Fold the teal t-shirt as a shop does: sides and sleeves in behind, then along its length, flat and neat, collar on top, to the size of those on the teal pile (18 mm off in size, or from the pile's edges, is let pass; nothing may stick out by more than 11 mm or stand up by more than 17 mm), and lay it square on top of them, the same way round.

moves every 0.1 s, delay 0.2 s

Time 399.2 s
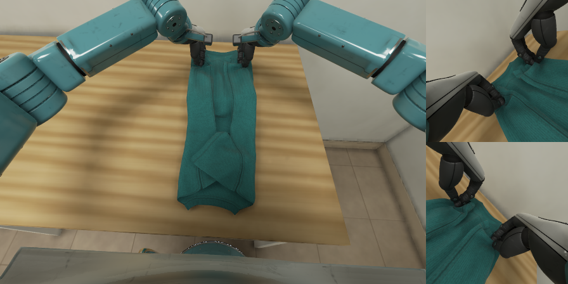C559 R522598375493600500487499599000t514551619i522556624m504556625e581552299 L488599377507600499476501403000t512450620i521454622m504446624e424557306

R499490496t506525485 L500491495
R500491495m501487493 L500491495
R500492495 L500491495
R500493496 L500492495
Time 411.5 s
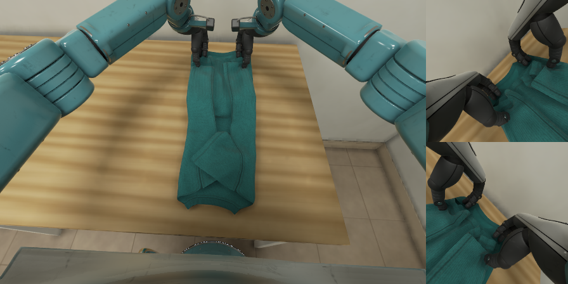C559 R522600384492599491487507599040t515520624i521574625m504575625e569551303 L489600385506599490476492403040t515481624i521426625m504425625e436554308

R500503498501500500500t502524490i499484495m501489497 L499503499502500500500t503473489i499517494m500512497
R500502498t501511496i500490497m500493499 L499502498t501487495i500510497m500507499
R501502498502500500500t500504500i500493499m500498501 L499503498501500500500t501493499i500507499m500503501
R500503498t500499502i500496500m500500502 L499504498501500500500t500498501i500505500m500502501
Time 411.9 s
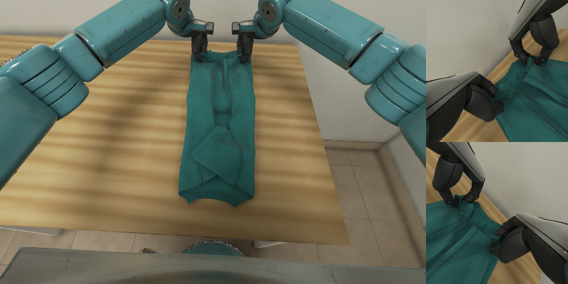C559 R522600382492599493487506599002t517544618i520560622m504561622e571551302 L489600384507599492476494403003t517457619i520441622m504438622e434555308

R500504497501500500500t499497502i500497500 L499504497501500500500t499501502i500504500m500501501
R500504497501500499500t499496502m500501501 L499505497501500500500t499502502i500503500
R501505497t499492503i500500501m500503501 L499505497501500500500t499507503i500501500m500499501
R501505497500500500500t498489504i500502501m500503502 L499505497t499511504i500499501
